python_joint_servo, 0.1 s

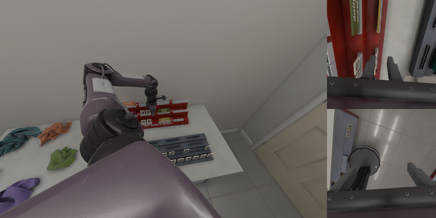R joints -20 125 24 122 -71 28 140, 399 -320 444, 0 0 -100, 0 -100 0, 110. L joints 44 89 -73 83 -61 3 -121, 338 585 195, 0 0 -100, -42 -91 0, 24. Torso joints 928. Base. Head 57 46. Camera 99 69 839, 37 58 -73, 84 -55 0
right.servo_j([-0.345, 2.187, 0.414, 2.121, -1.242, 0.483, 2.437])
right.gripper.move(0.110)
left.servo_j([0.760, 1.562, -1.268, 1.441, -1.060, 0.054, -2.117])
left.gripper.move(0.024)
torso.move(0.928)
base.move(0.000, 0.000, 0.000)
head.move(0.994, 0.811)

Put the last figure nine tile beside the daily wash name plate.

right.servo_j([-0.343, 2.186, 0.414, 2.122, -1.243, 0.482, 2.437])
left.servo_j([0.770, 1.493, -1.242, 1.502, -1.092, -0.025, -2.018])
head.move(0.992, 0.811)
